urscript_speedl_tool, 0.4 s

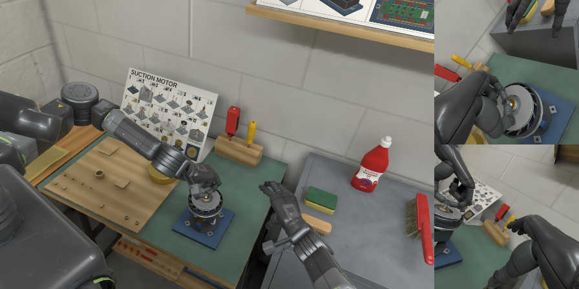R 195 716 578, -23 76 61, -16 -64 75, 96, tips 15 -12 123, 21 106 124, 4 106 125, -13 107 122, -28 104 102. L 14 731 622, 4 100 3, -83 5 -56, 3, tips 18 -34 106, 19 -58 107, 6 -45 62, -10 -43 56, -22 -42 51. Base. Camera 868, 4 64 77, 100 -7 0

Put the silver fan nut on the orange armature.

speedl(in_tool([0.000, 0.000, 0.000, 0.00, 0.00, 0.00]), a=5) # right
rq_move(0) # right
set_thumb([0.000, 0.000, 0.000]) # right
set_index([0.000, 0.000, 0.000]) # right
set_middle([0.000, 0.000, 0.000]) # right
set_ring([0.000, 0.000, 0.000]) # right
set_little([0.000, 0.000, 0.000]) # right
speedl(in_tool([0.000, 0.000, 0.009, 0.00, 0.00, 0.00]), a=5) # left
rq_move(255) # left
set_thumb([0.000, 0.000, 0.000]) # left
set_index([0.000, 0.000, 0.000]) # left
set_middle([0.000, 0.000, 0.000]) # left
set_ring([0.000, 0.000, 0.000]) # left
set_little([0.000, 0.000, 0.000]) # left
set_base([0.000, 0.000, 0.000])
